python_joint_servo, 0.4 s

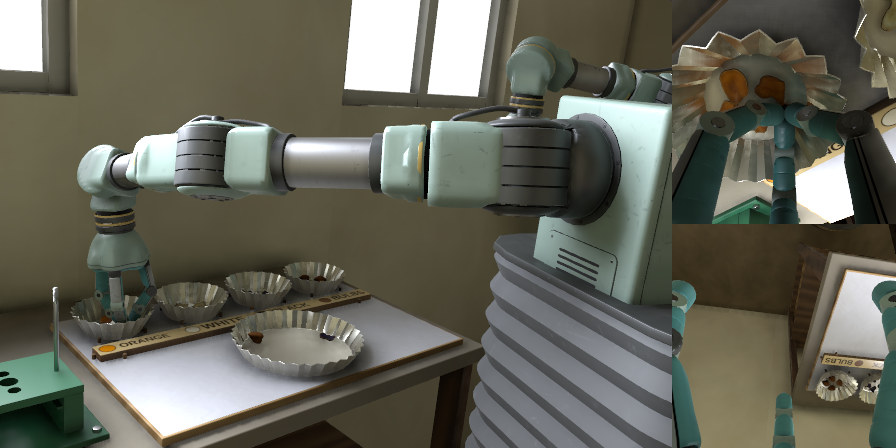R joints 103 23 -84 104 -117 120 132, 448 -64 259, 0 0 -100, 0 100 0, 142, tips 0 -82 147, 71 41 147, -71 41 147. L joints 80 60 -99 41 -105 96 -123, 476 613 32, -6 -10 -99, 30 -95 8, 1, tips 0 9 145, 7 -4 144, -7 -3 144. Torso joints 347. Base. Camera -560 646 468, 91 -33 -24, -32 -94 9
right.servo_j([1.794, 0.399, -1.468, 1.816, -2.044, 2.103, 2.298])
right.gripper.move(0.142)
right.move_thumb(0.000, -0.082, 0.147)
right.move_index(0.071, 0.041, 0.147)
right.move_middle(-0.071, 0.041, 0.147)
left.servo_j([1.403, 1.052, -1.726, 0.718, -1.824, 1.682, -2.145])
left.gripper.move(0.001)
left.move_thumb(0.000, 0.009, 0.145)
left.move_index(0.007, -0.004, 0.144)
left.move_middle(-0.007, -0.003, 0.144)
torso.move(0.347)
base.move(0.000, 0.000, 0.000)

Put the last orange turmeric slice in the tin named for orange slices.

right.servo_j([1.794, 0.400, -1.468, 1.818, -2.044, 2.103, 2.299])
left.servo_j([1.452, 1.078, -1.738, 0.775, -1.853, 1.716, -2.097])
left.gripper.move(0.019)
left.move_thumb(0.000, 0.018, 0.147)
left.move_index(0.015, -0.008, 0.147)
left.move_middle(-0.015, -0.009, 0.147)
base.move(0.000, 0.000, -0.001)
